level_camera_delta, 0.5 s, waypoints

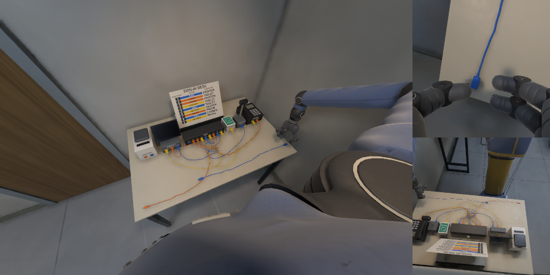R 609 859 645, 10 99 -9, -56 13 81, 26, tips 0 -25 159, 15 24 160, -15 24 160. Base. Camera 938, 0 79 61, 100 1 0

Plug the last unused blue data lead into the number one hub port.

R526520493499514499499t500500500i500500500m500500500 B500500500
